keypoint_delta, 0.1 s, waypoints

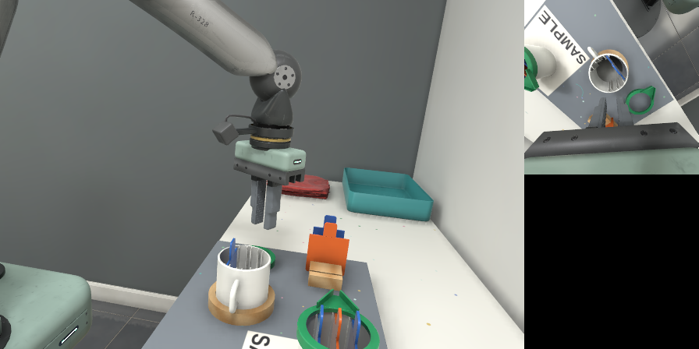R 19 211 531, 0 100 0, -72 0 69, 18. Camera 1200, 2 25 97, 100 -8 0

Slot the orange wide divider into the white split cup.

R564501540488499491512499508
